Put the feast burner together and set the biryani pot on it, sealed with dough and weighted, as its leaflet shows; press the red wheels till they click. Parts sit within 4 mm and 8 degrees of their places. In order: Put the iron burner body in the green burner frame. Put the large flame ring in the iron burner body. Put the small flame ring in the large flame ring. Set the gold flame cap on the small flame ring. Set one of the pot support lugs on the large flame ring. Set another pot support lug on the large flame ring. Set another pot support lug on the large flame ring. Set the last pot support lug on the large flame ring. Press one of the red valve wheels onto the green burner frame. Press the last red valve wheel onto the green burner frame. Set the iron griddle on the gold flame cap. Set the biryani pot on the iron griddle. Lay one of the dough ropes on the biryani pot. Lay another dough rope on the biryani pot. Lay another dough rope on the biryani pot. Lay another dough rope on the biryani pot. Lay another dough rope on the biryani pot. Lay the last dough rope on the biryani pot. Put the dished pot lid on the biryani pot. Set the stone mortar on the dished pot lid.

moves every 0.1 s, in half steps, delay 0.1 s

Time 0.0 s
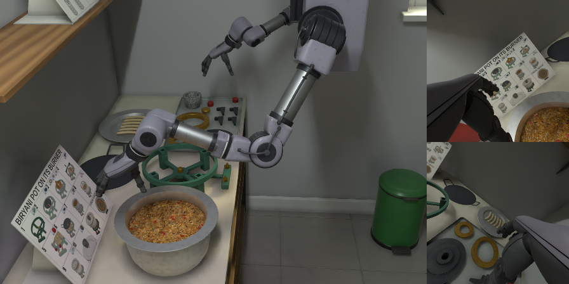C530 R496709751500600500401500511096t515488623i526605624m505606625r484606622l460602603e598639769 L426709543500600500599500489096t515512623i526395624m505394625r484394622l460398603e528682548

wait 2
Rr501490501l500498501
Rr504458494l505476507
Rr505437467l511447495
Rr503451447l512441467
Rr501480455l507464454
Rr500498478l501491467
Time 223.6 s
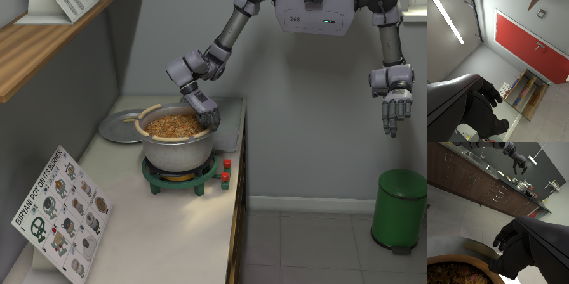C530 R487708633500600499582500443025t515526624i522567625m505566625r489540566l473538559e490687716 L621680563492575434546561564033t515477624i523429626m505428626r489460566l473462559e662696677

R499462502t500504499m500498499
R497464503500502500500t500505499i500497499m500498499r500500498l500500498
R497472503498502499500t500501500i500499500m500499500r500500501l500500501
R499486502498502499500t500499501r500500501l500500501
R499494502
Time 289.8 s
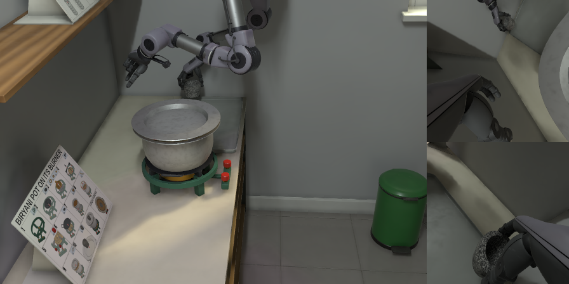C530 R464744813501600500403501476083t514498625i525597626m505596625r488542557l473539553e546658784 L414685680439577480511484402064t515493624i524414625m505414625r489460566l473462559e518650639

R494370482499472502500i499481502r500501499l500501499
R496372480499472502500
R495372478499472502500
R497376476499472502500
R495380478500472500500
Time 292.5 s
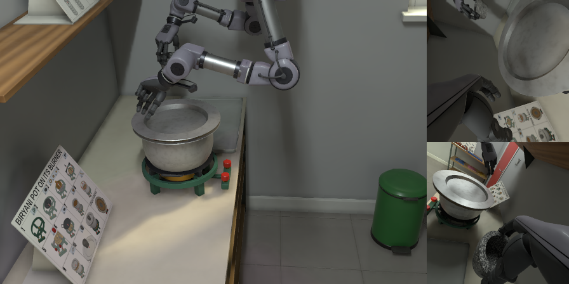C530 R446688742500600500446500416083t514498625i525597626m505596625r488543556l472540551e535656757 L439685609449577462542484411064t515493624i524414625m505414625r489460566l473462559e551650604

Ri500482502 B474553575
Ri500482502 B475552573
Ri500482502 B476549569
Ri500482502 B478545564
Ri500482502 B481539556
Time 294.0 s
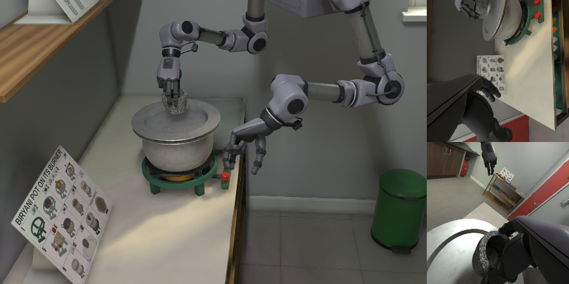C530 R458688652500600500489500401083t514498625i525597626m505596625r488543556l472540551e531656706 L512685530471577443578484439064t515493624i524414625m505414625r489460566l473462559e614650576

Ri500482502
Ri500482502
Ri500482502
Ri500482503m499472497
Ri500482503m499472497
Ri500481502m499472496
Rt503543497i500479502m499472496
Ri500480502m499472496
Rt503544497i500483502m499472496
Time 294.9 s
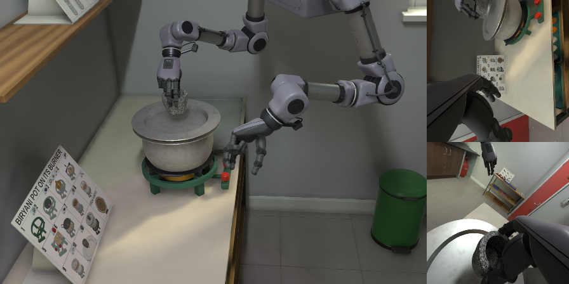C530 R458688651500600500489500401083t514498625i525596627m505595626r488543556l472540551e531656705 L512685530471577443578484439064t515493624i524414625m505414625r489460566l473462559e614650576

R499502502i500483502m499472496
R498522506i500483502m499472496
R497542510499500502500i500483502m499472496
R497546513i500483502m499472496
R497540510i500483502m499472496
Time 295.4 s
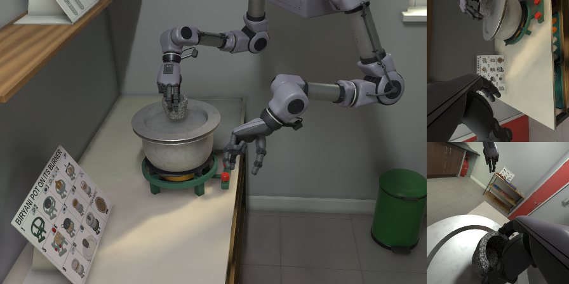C530 R458695653500600499489499401083t514498625i525596627m505595626r488543556l472540551e532656707 L512685530471577443578484439064t515493624i524414625m505414625r489460566l473462559e614650576

R498528506500500503500i500483502m499472496
R499522502t502531500i500488502m499480498
R500514500t500509501i500497501m500494500
R498504499t500499500i500500501m500501500
Ri500499500
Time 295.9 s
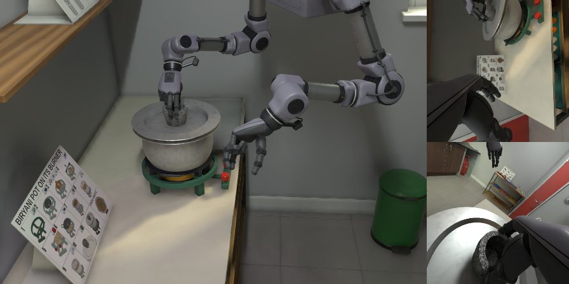C530 R458702654498600499489499401086t514496625i525598626m505595626r488543556l472540551e533656707 L512685530471577443578484439064t515493624i524414625m505414625r489460566l473462559e614650576

Ri500498500m500501500
Rt500502501i500498500m500501500
Rt500501501i500501500m500504500
Rt501498500i500503499m500509500r500499503l500499503
Rt501498500i500505499r500499505l500499504
Rt501497499i501505498m500505499r500499505l500499504
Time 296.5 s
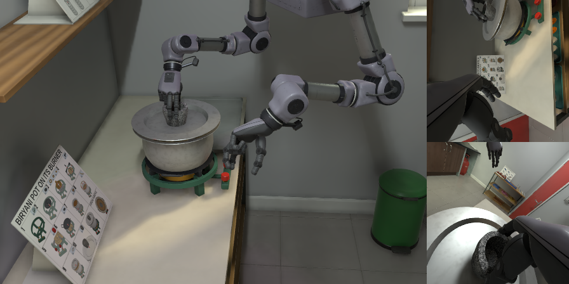C530 R458702654498600499490499401096t515490624i526602626m505603626r488542558l472540552e533656707 L512685530471577443578484439064t515493624i524414625m505414625r489460566l473462559e614650576

Rt501498499i500504498m500502499r500499506l500499504
R500496500t500499499i500502499r500499505l500499504
R500478500t500499500r500499504l500499504
R500456500i500500501
R500440497500498500500t500501501
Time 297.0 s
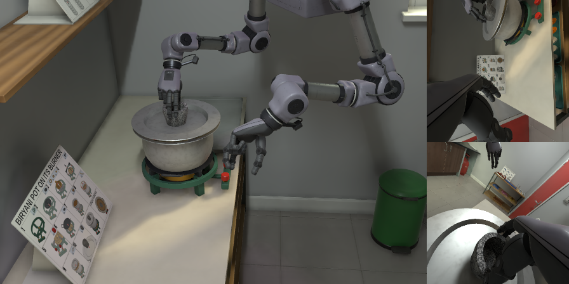C530 R457699654498600499489499401096t515487623i526606624m505606625r489540566l473538559e533656707 L512685530471577443578484439064t515493624i524414625m505414625r489460566l473462559e614650576

R499430492499494502500
R497420479496486505500
R497412466492478506500
R497418461492472509500
R497426458492468509500
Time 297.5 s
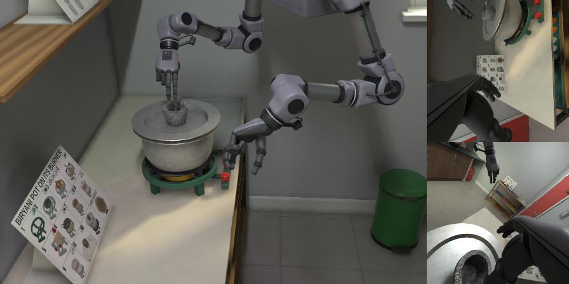C530 R457678649494600495502495400096t515488623i526606624m505606625r489540566l473538560e527656707 L512685530471577443578484439064t515493624i524414625m505414625r489460566l473462559e614650576

R498440462494472508500
R496458473495480506500
R499476483496488505500
R499488492496494502500
hold
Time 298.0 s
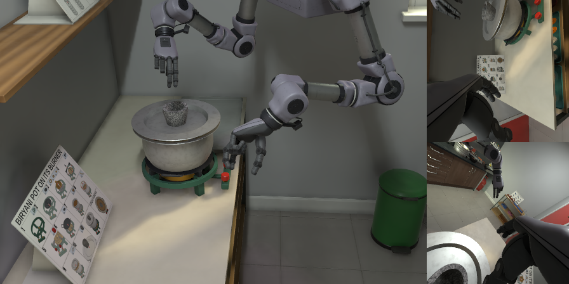C530 R456666641489599489522491403096t515488623i526606624m505606625r489540566l473538560e518656698 L512685530471577443578484439064t515493624i524414625m505414625r489460566l473462559e614650576

hold
R500500500
hold
hold
hold
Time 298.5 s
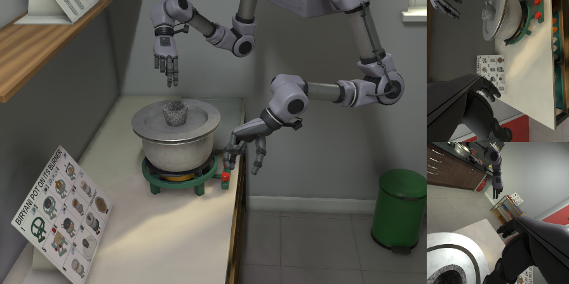C530 R456665640489599488523491403096t515488623i526606624m505606625r489540566l473538560e517656699 L512685530471577443578484439064t515493624i524414625m505414625r489460566l473462559e614650576

hold
hold
hold
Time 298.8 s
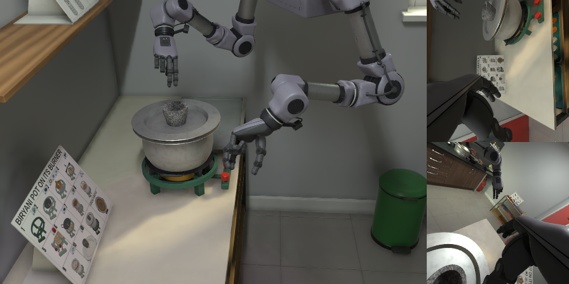C530 R456665640489599488523491403096t515488623i526606624m505606625r489540566l473538560e517656699 L512685530471577443578484439064t515493624i524414625m505414625r489460566l473462559e614650576

hold
hold
hold
hold
hold
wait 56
done
